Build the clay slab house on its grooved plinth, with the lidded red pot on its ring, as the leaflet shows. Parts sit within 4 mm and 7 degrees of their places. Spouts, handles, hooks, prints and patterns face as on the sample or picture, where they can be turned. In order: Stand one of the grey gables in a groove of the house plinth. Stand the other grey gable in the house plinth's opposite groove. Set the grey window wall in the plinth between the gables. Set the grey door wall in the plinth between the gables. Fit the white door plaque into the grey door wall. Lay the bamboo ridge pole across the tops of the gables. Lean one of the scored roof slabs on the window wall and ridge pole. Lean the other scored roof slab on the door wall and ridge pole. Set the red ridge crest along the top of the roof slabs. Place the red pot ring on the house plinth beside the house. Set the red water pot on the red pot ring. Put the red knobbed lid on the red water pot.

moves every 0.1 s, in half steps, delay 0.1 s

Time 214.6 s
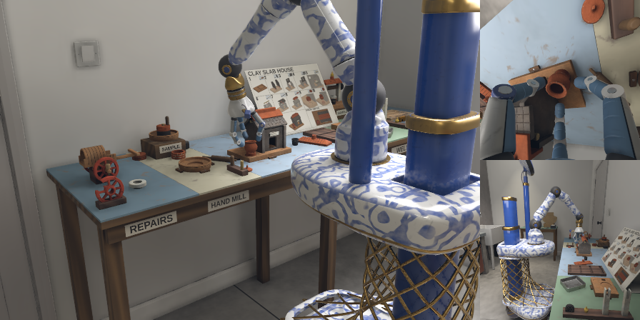C517 R504588611522597515406517528052t500465646i530517646m470517647e543474570

R482472487
R492488494
hold
hold
hold
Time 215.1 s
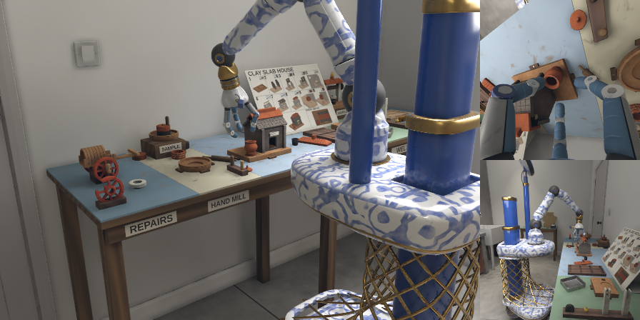C517 R500581608522596515406517528052t500465646i530517646m470517647e544473567

hold
R502502487499508504500t500505500i496498500m505497500
R505506472499516509500t500511500i491495500m510495500
R508508457498524513500t500511500i490495500m511494500
R507508449496530517500t500512500i490494500m511494500
R508510444493534517500t500511500i490494500m507496500
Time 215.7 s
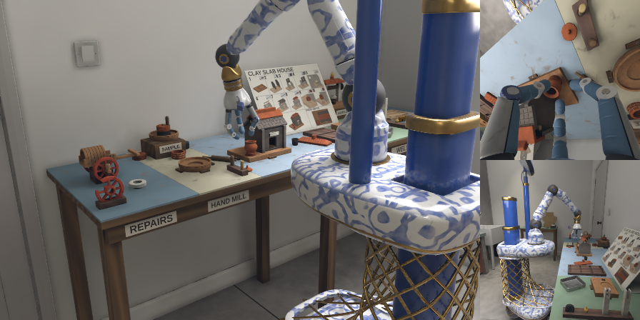C517 R501583601517598511409511540032t500476646i522513646m480512647e546471565

R509510443493534517500t500505500i496498500m505497500
R509510445494532515500t500504500i495498500m504498500
R509510445492532514500t500503499i496498498m505497498
R507516456492526511500t500509496i489493494m512493494
R506522467493520510500t500501500i498499500m502498499
